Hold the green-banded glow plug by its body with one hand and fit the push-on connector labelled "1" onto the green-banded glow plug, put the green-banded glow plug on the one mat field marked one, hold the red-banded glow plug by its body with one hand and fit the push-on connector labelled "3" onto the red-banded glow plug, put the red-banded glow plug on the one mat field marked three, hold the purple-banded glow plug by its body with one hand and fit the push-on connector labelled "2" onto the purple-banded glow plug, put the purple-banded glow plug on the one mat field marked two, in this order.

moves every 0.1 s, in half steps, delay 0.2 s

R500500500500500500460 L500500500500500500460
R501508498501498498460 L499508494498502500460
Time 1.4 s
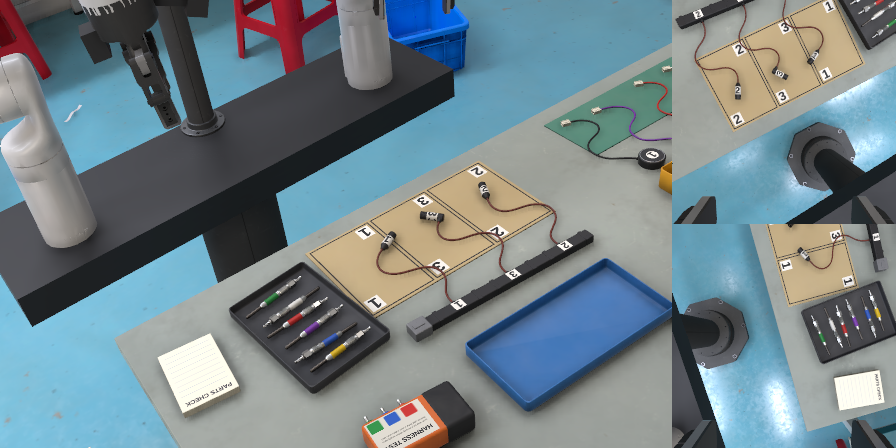C540 R431626467513599501531497405085e358536512 L510630518492599490401491489086e500537602

R506522492503496497460 L497520486496506499460
R512544481504490493460 L491540473490514501500
R518566473507484488460 L485562458484520500460
R523582467511482485460 L483576449481524499460
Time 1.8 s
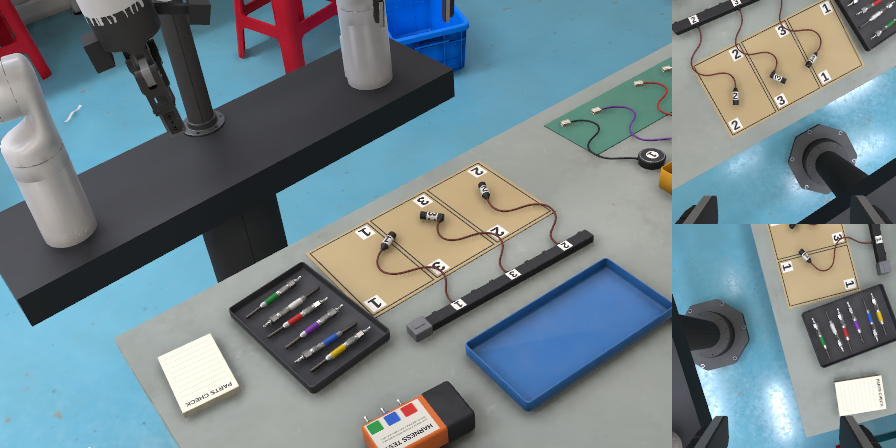C540 R432629466515599503533498406066e358536510 L509633516492599487401491493079e501537601

R524590463511482485469 L480582445479526499463
R524590463510480483500 L481582443477528500500
R524590465510480483500 L481582443477528500500
R526590463510480483500 L480582443475528500500
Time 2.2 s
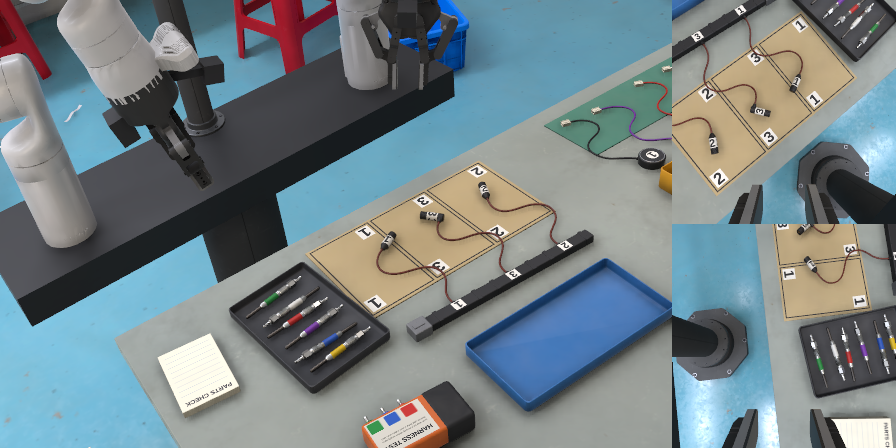C540 R437648459524596514546501411029e362538497 L505651504488596476401491513023e505539595

R526592463510480483500 L480584443475528500500
R524588463510480483500 L484582446478526501500
R525586467508482483500 L482578447480526501500
R520568472507486486500 L487562456482520501500
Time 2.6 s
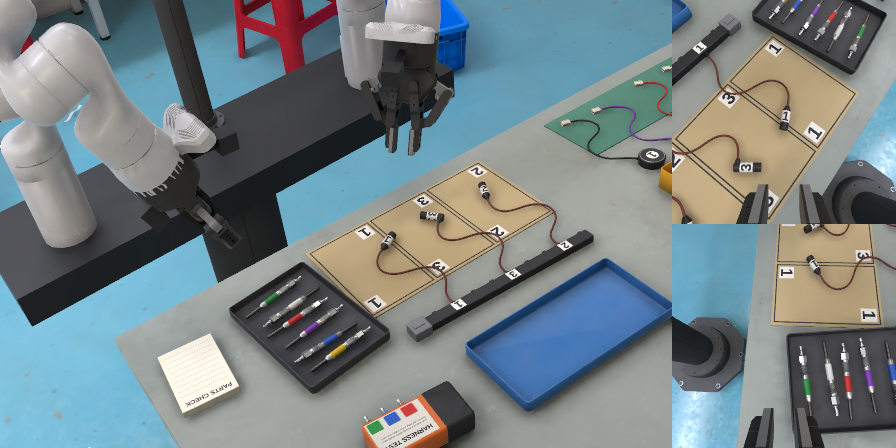C540 R443668451532591526560502420014e366547473 L501669491482591464407495536022e515545583

R512546483506490490500 L488542470485514500500
R508524490501494496500 L494522485492508500500
R503510495500498498500 L497508495496502501500
R502500500
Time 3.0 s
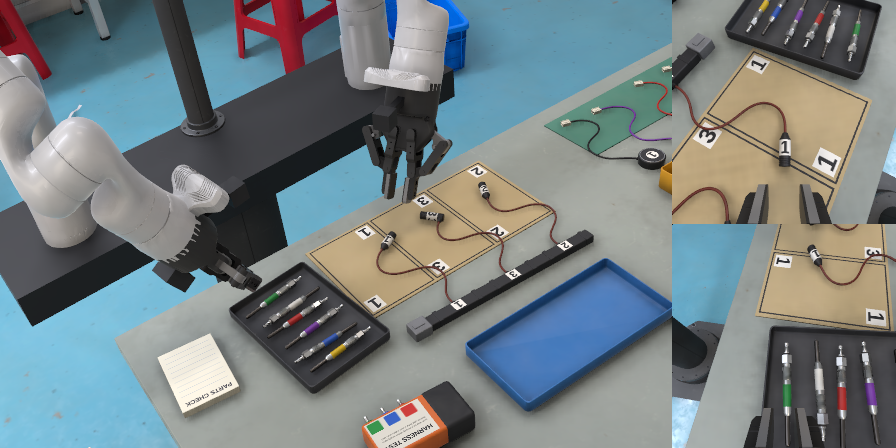C540 R446681446536587534568500426014e367560453 L498681483476587457413500549022e527554572

hold
L502500500
hold
R500500502 L500502498
R508506506 L496506491
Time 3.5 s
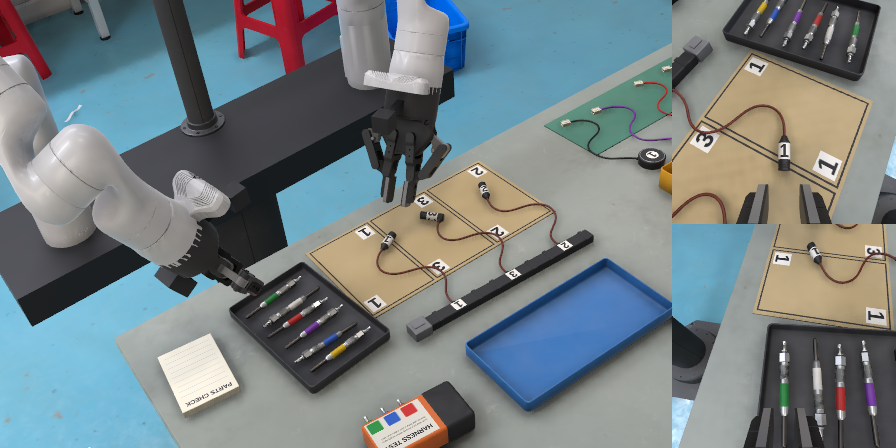C540 R447681445537587534568500427014e367562452 L498682483476587456413500549022e529555571

R516512515 L489512480
R527520524 L482522469
R532526527 L477530465
R529528526 L481530466
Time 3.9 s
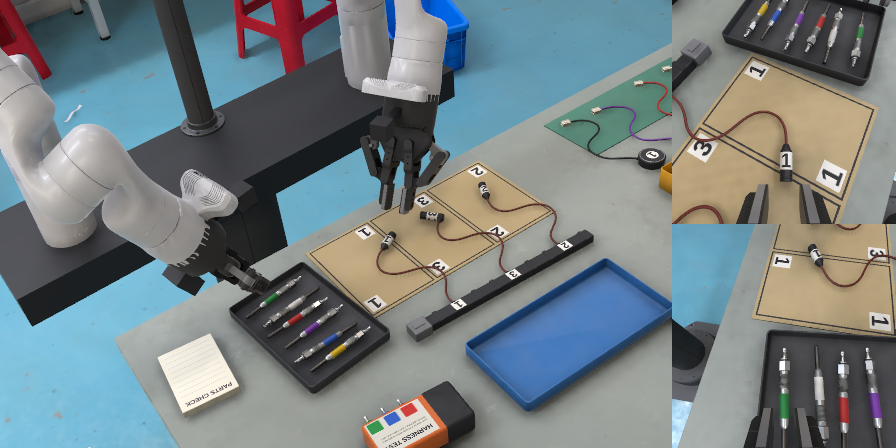C540 R449683447537587534568500427014e369562451 L496684480476586456413500549022e528556569

R521526517500500500500 L485526475
R513522511 L492520484
R508518508 L496516491
R505508505 L496510493
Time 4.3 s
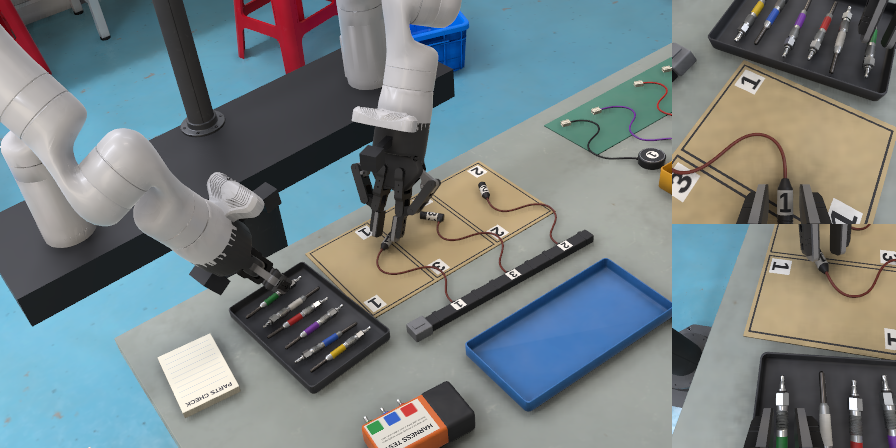C540 R455689452536587534568500427014e374565450 L493690473476587456413500549022e526561559

R502506501
R502502500 L500502498
hold
hold
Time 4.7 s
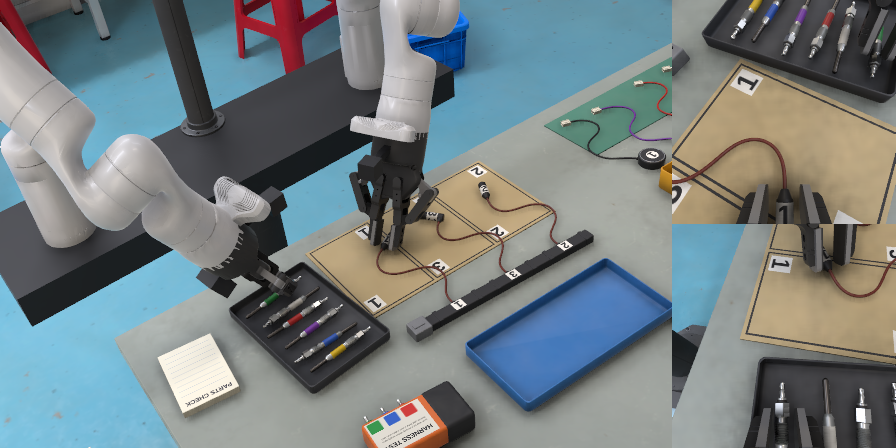C540 R456691453536587534568500427014e376566448 L492692472476587456413500549022e526563557

R500500500500500500486 L500500500500500500478
hold
hold
hold
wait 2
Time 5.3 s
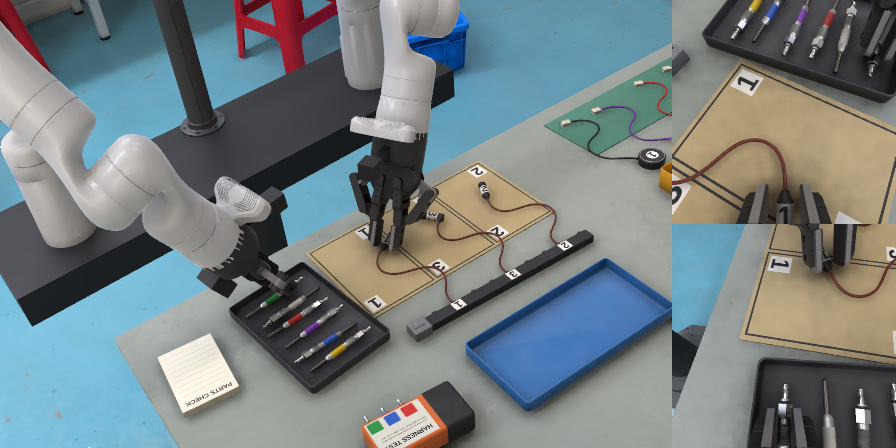C540 R456691453536587534568500427009e376566448 L492692472476587456413500549021e526563557

hold
hold
R500492500 L500490500
R500482500500502500500 L500480500
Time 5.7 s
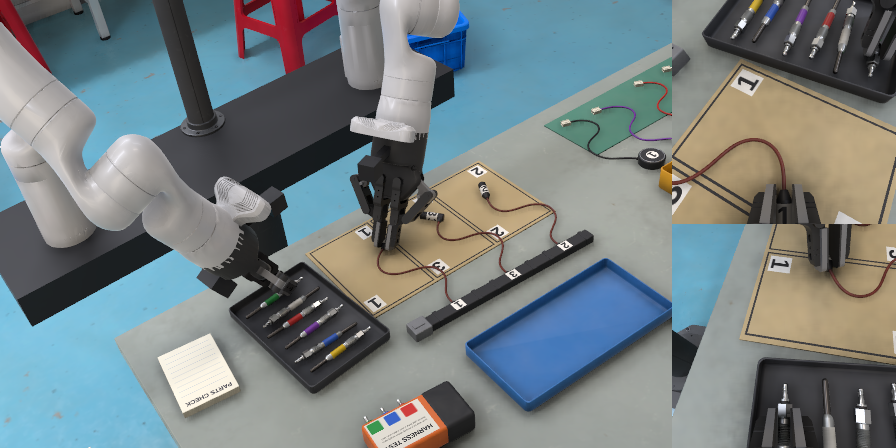C540 R456691453536587534568500427008e376566448 L492692472476587456413500549011e526563557

R502472501502508500500 L501470498500496502500
R506472507506514500500 L501470498500490506500
R509478510508522500500 L502476493499482511500
R513486511510528499500 L502488491500478515500
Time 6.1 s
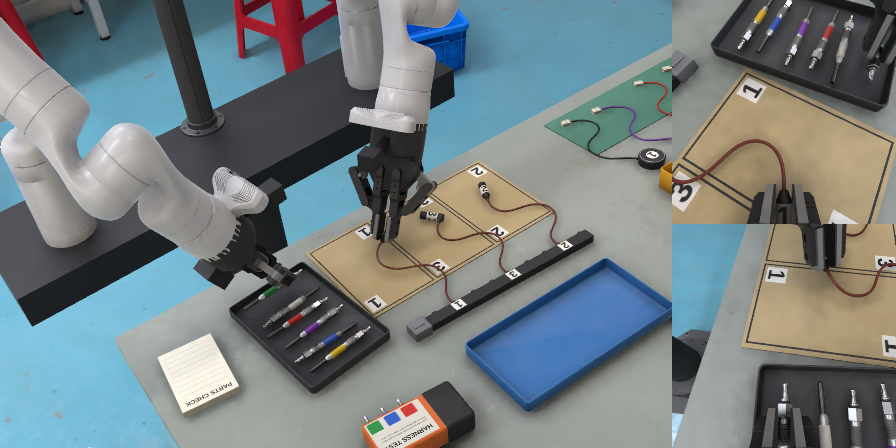C540 R456687454538586534565501424008e375564450 L492687472476586456411499547011e525561559

R516492513512532499500 L499492490498476517500
R514494515515532500500 L501494489496474517500
R514492515512532499500 L503496489498472517500
R516492513512534499500 L501496489498474517500
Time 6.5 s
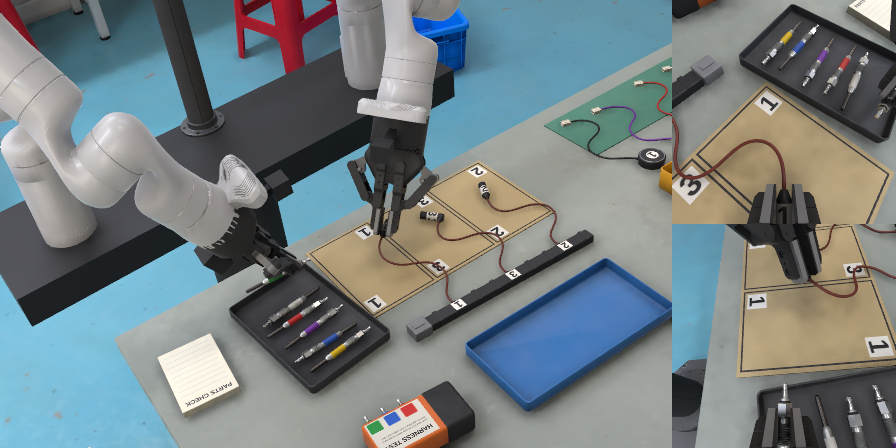C540 R459684457545583532547509412008e373562453 L492684470474583450405489530011e526560561

R514492515512534499500 L501494489498474515500
R514492513512532499500 L504494491498474515500
R514494513512534499500 L499494490498474515500
R514492513513534501500 L501494489498474515500
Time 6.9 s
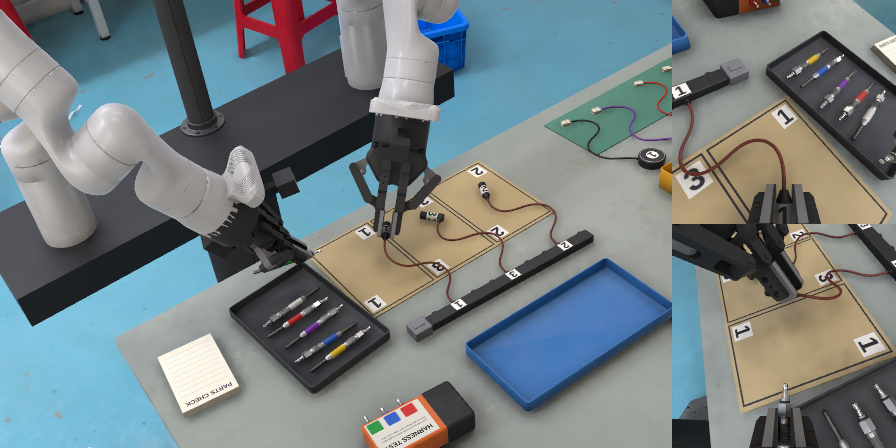C540 R463683460553580527523518404008e371560455 L493683467475579444403477510011e529561562

R514492515513532501500 L501494489498474517500
R516492515512532499500 L502494491496474517500
R514494515512534499500 L503494489496474516500
R513494511512534499500 L501494489498474515500
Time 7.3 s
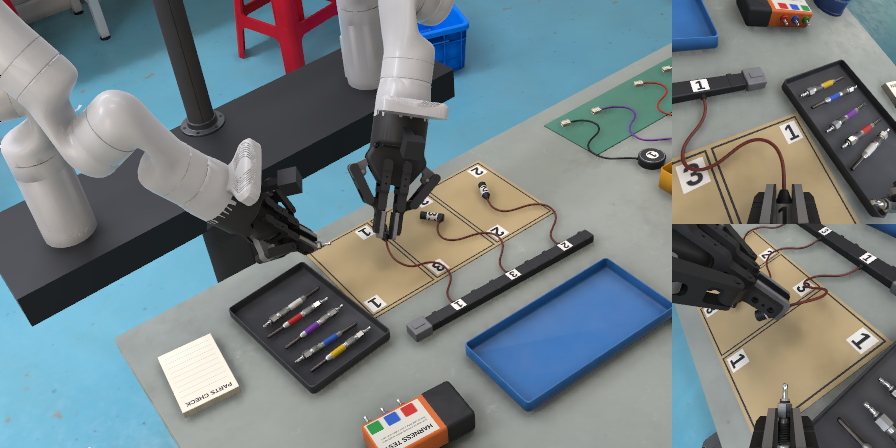C540 R466681463559578521498527404008e370558457 L493682465478575438407465491011e532562562

R514494513512532499500 L501494489498474517500
R514494513512532499500 L501494489498474515500
R514494513513534501500 L504494491498472515500
R514494513513534501500 L501494489498474517500
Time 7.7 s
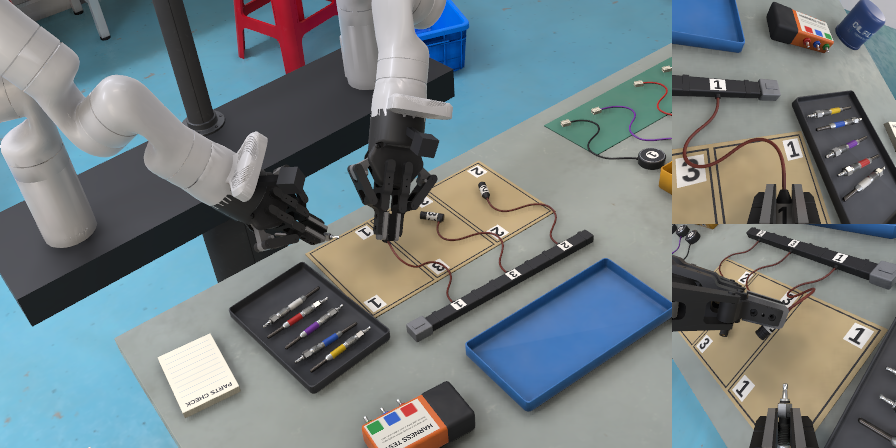C540 R469680466563576513474537411008e369558457 L494680463482571432416453474011e535564562

R514492515512532499500 L501494489498474517500
R512494514512532499500e490534459 L503494489498474515500
R513494511513532501500e499532463 L499494490498474515500
R517494510513530501500e512528472 L500496492497476513500
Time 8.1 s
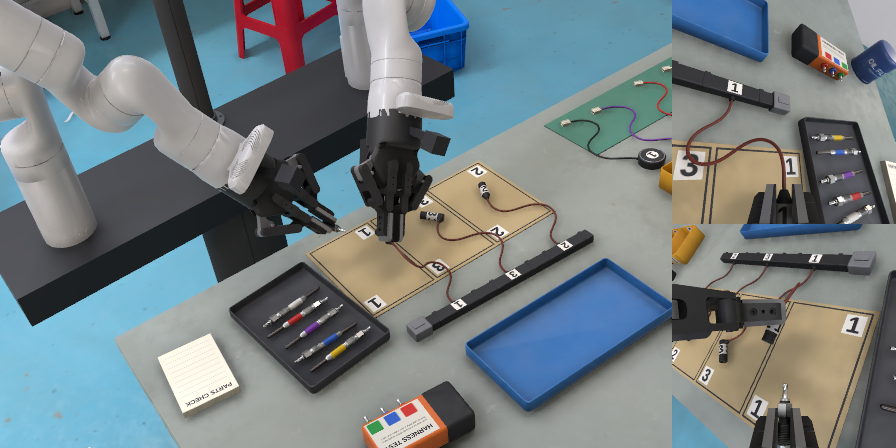C540 R472678468565576503452545424008e367561452 L494679460487568428429443458011e536566561

R519498501508524500500e520520482 L493500498499482511500
R522504497504514499500e524516488 L490504501500488506500
R521506493502506500500 L490506501
R515504492 L492504502500498502500
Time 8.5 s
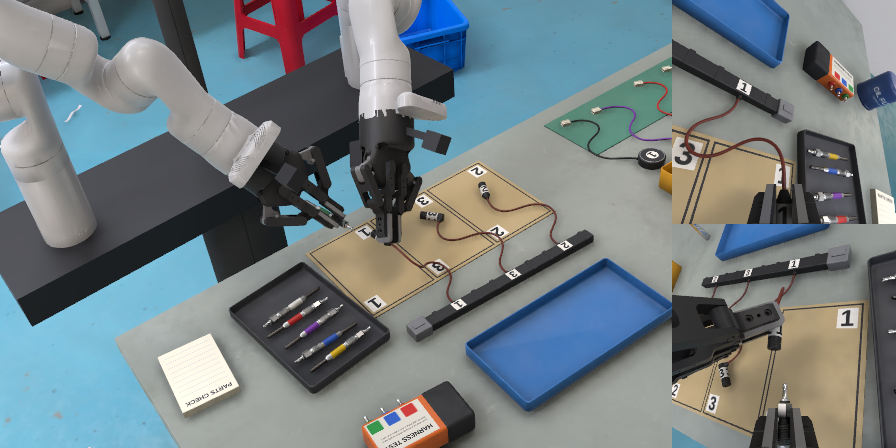C540 R476678470565576496438550439008e368567446 L494678459493566425443436449011e536568559

R507502494
L498500500
hold
hold
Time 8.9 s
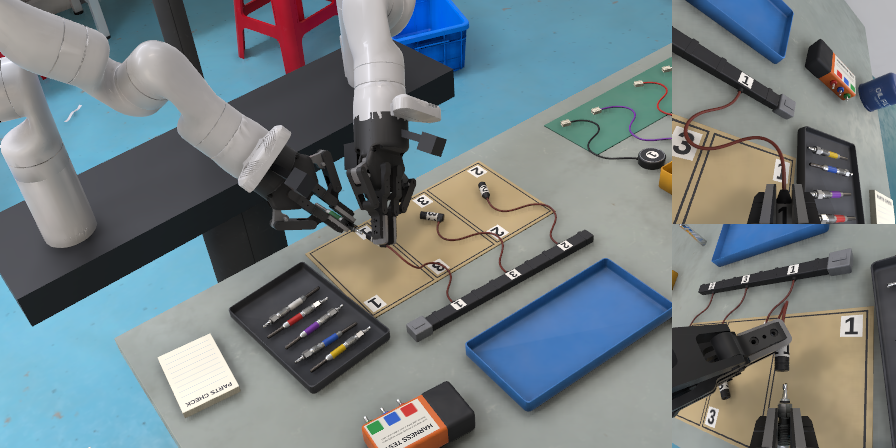C540 R478679468565576495437550441008e371568446 L492679459494566425444436448011e536569557

R500500502501500496500 L500502498499502502500
R500500502502500493500 L498502499496502507500
R500500498503500495500 L497502503
L496500507
L491500506
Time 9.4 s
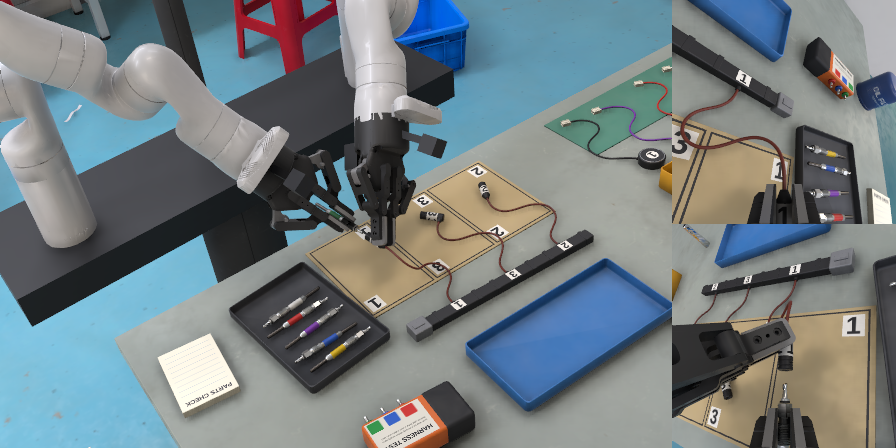C540 R478679468567574496438552441008e370571442 L492679459491565425445434449011e539571557

R500500500 L493502506
R500500498 L491502506
R501498496 L490502509500502500500
R502496493498500499500 L485502508502504501500
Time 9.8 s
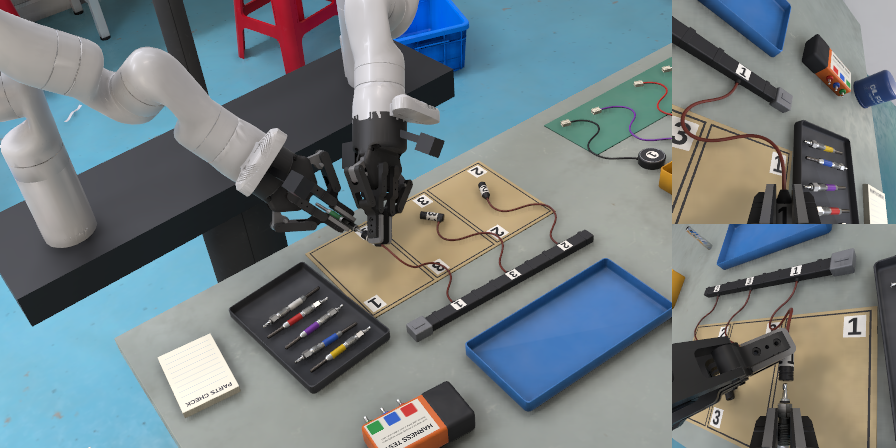C540 R478678468567574497439553441008e369572442 L491679461491565424446433449011e540571557

R504496491498502499500 L482504509
R505496488
hold
L487504507
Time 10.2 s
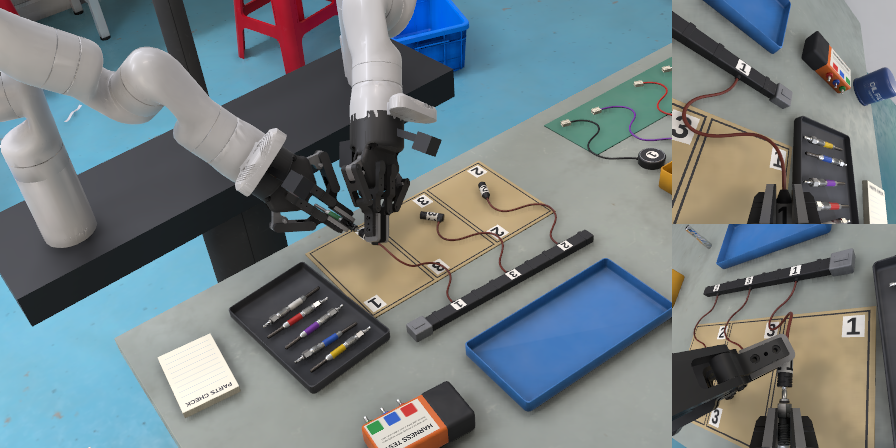C540 R478678468567574497439553441008e369571442 L490679461491565424446433449011e539571557

hold
L486504510
R506494490498504499500 L484504510
R507496488499506496500 L481506513500502502500e511512495
R507498486507504488500e468560446 L481508515492502510500e558552494
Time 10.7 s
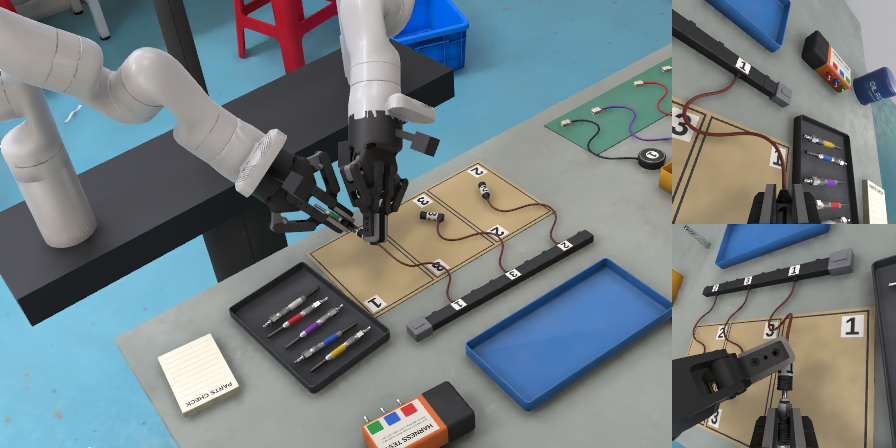C540 R478678468567574497439553441008e369571443 L489679462491565424446433449011e539571557

R504500483515502480500e437604413 L481510513485504520500e598592496
R505498478518504473500 L480506511480504526500e610614503
R505496480519504470500 L481504513478506526500
R508496482510504483500 L479504514489506515500e548562502
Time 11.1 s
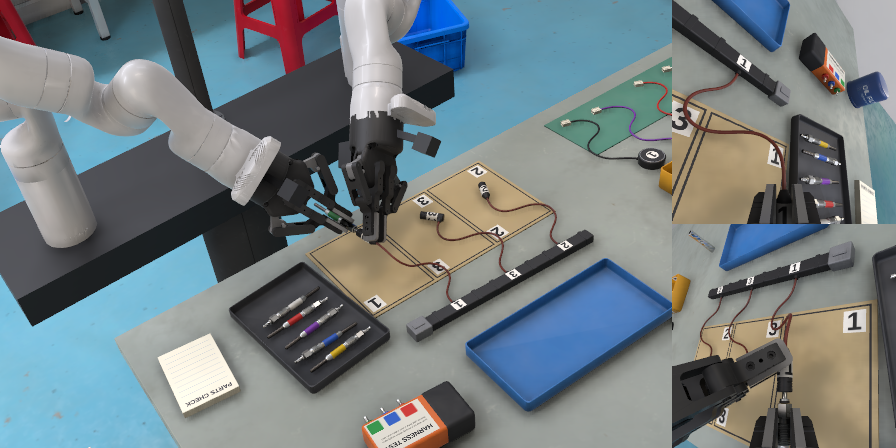C540 R478679468571570502442561446008e363581434 L489680462488559420451427453011e550581556

R510494483491504504500 L477504514509506496500e451442492
R511492485476504520500 L475504515522506480500e375362488
R511492487471504526500 L475504515529506474500e342352494
R513490484 L477502514
